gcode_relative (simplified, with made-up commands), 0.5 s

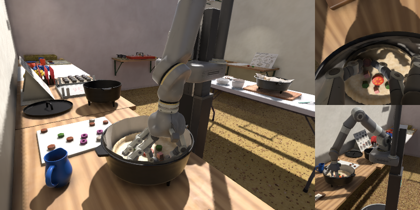R 456 285 72, 2 -2 -100, 80 -59 3, 22, tips 0 -25 176, 30 120 161, 0 21 178, -30 120 161. Base. Camera 810 601 439, -66 -66 -35, -72 70 5

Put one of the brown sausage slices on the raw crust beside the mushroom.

G91 G1 X-0.3 Y-0.1 Z-1.2 A0.0 B0.0 C0.0 S19.8
